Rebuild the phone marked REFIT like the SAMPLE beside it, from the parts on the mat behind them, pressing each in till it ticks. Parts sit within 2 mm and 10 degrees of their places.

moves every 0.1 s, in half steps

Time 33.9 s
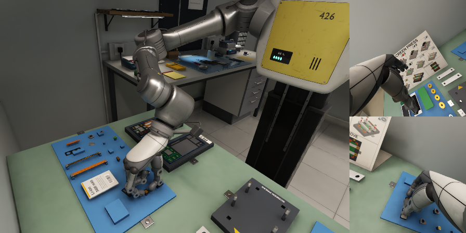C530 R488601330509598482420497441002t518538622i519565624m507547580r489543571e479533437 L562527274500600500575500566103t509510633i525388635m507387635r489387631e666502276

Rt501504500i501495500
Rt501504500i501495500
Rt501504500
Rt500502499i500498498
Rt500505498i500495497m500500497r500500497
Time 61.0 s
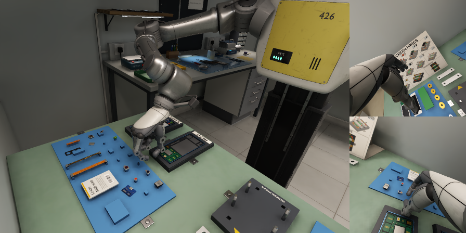C530 R488595355509598483419497442004t517536623i518565624m507547580r489543571e475527460 L562527274500600500575500566103t509510633i525388635m507387635r489387631e666502276

hold
R500502485
R499508467500502500500
R499512456
R500514459
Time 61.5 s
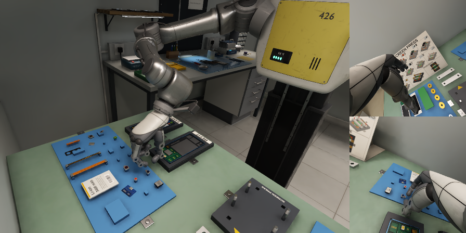C530 R488597349509598483418497443004t517536623i518565624m507547580r489543571e476529454 L562527274500600500575500566103t509510633i525388635m507387635r489387631e666502276

R500514474497502501500
R501512492
R501508503
hold
hold
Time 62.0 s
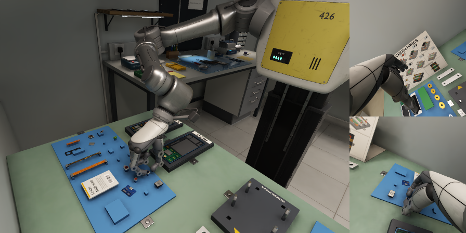C530 R487600346508598482418497443004t517536623i518565624m507547580r489543571e477532451 L562527274500600500575500566103t509510633i525388635m507387635r489387631e666502276

R501500503t500503500i500497500
Rt501506500i501494500
hold
Rt501506500i501494500
Rt500502499i500498499
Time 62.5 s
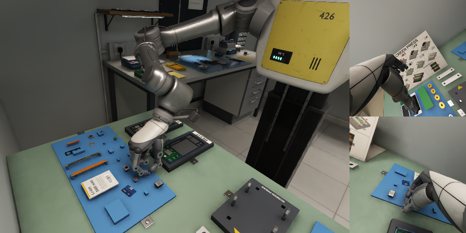C530 R488600346508598482418496443000t518541623i519560625m507547580r489543571e477532451 L562527274500600500575500566103t509510633i525388635m507387635r489387631e666502276

Rt501504498i501496497m500500499r500500499
Rt501507497i501493496m500500496r500500497
Rt501507497
Rt501507497m500500497r500500497
Rt501507497m500500497r500500497
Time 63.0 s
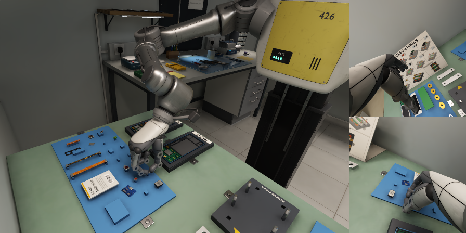C530 R488600346508598482418496443000t518541623i519561624m507547576r489543567e477532451 L562527274500600500575500566103t509510633i525388635m507387635r489387631e666502276

R499492502t501507497m500500497r500500497
R503484503
R515474515t501507497m500500497r500501497
R532468528
R551472545t501507497m500500497r500501497
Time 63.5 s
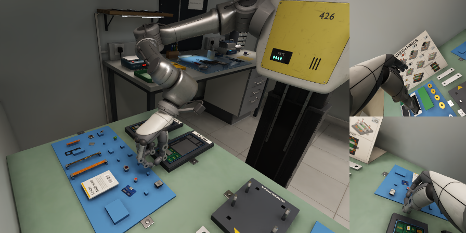C530 R492595350508598481418496443000t518541623i519561625m507548571r489544563e476529453 L562527274500600500575500566103t509510633i525388635m507387635r489387631e666502276

R563482557m500500497
R566496560
R562506554t501507498m500501498r500501499
R548512542
R532514528e507520509
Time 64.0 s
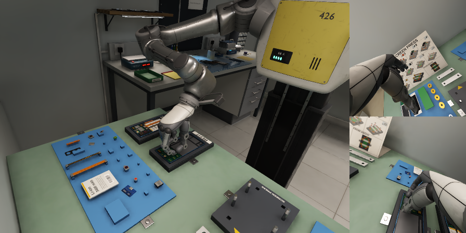C530 R507595363508598481418496443000t518541623i519561625m507548568r489546561e476532459 L562527274500600500575500566103t509510633i525388635m507387635r489387631e666502276

R519510517t501507497r500501499e506516507
R511506511503498499500
hold
hold
hold
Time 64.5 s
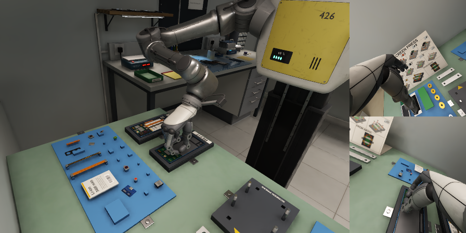C530 R508597364509598483418497443000t518541623i519561625m507549568r489546560e477534460 L562527274500600500575500566103t509510633i525388635m507387635r489387631e666502276

R501506503
R501510503
R501510503
R502506501
hold
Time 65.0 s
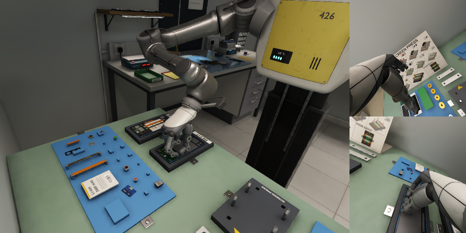C530 R509599364509598483418497443000t518541623i519561625m507549568r489546560e477535460 L562527274500600500575500566103t509510633i525388635m507387635r489387631e666502276

R501500503t500505498i501494497
Rt500502499i500498499
Rt500499500i500501500
hold
Rt500499500i500502500
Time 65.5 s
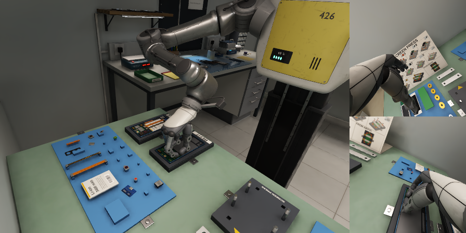C530 R509599364509598483418497443000t518540623i519562625m507549568r489546560e477535460 L562527274500600500575500566103t509510633i525388635m507387635r489387631e666502276

Rt500498500
Rt499497500i499503500m500500501r500500501
Rt499496500i499503500m500499506r500498505
Rm500498508r500497507
Ri500501499m499499508r500497507
Rm499500502r500499506
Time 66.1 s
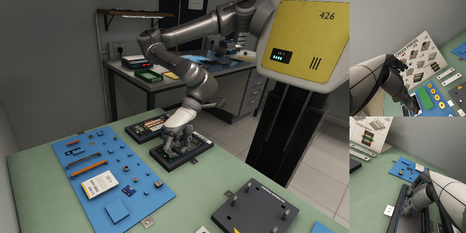C530 R509599364509598483418497443004t517536623i518566624m507547576r489543567e477535460 L562527274500600500575500566103t509510633i525388635m507387635r489387631e666502276

Rm500500502
Ri500499500m500500502
Rr500500501
Rt500501500m500500502
Rm500500502
R499490502
R501484503m500501501
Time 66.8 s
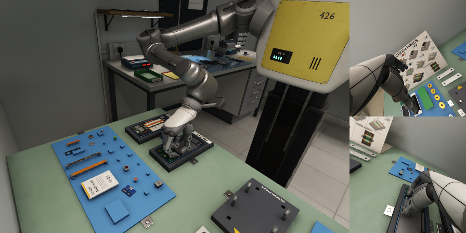C530 R508598364509598483418497443003t517537623i518565624m507546579r489543571e477534460 L562527274500600500575500566103t509510633i525388635m507387635r489387631e666502276

R504486506505498493500
R509492510514494488500
R509496510517492485500
R509498510517492485500
R505500509511496489500
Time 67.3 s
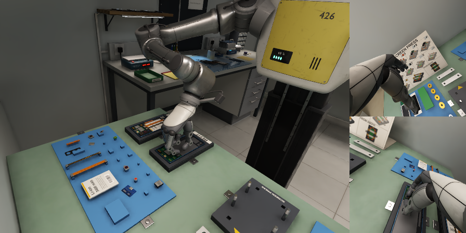C530 R511597366518598494421511439003t517537623i518565624m507547580r489543571e476530459 L562527274500600500575500566103t509510633i525388635m507387635r489387631e666502276

R500504504
R499510502
R498514499
R497516501
R499516502
